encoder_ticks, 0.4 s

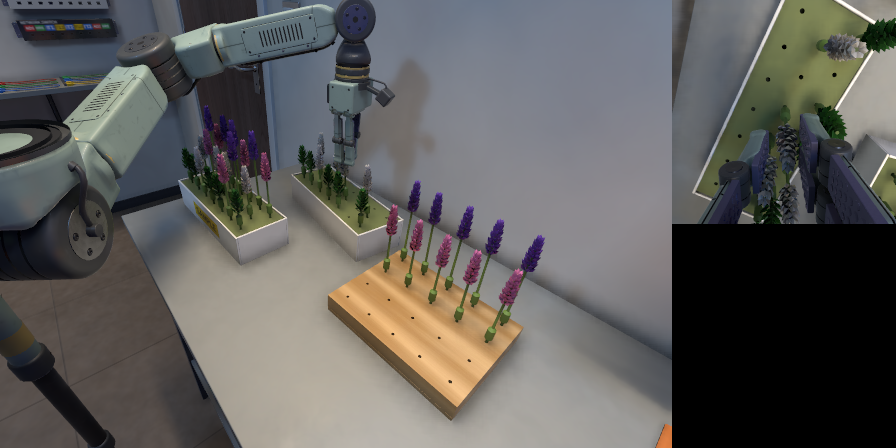R joints -56 106 77 92 73 102 30, 738 70 180, 0 0 -100, -93 -36 0, 23. Torso joints 613. Base. Camera 297 -447 461, 51 64 -56, 79 -61 2
1410,3260,2924,3091,2877,3208,2384,23,613,0,0,2048

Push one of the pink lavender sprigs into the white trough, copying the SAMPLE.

1428,3298,2890,3049,2845,3250,2418,23,613,0,0,2048
